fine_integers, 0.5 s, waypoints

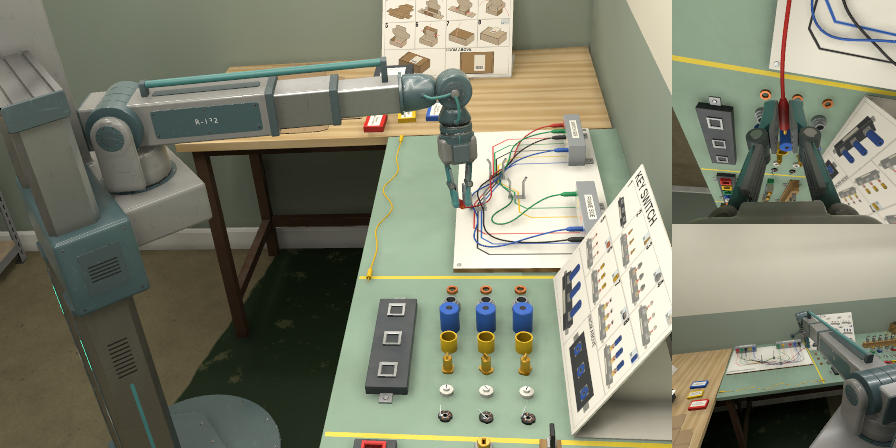R 586 -398 161, -9 -16 -98, 89 -45 -1, 10. Base. Camera -263 -1523 1005, 38 76 -53, 85 -51 -12
58621,-39796,16101,25900,15927,-2491,956,0,0,0

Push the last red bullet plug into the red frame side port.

67842,-42506,10772,19909,23186,-1739,30,-4,-4,-2
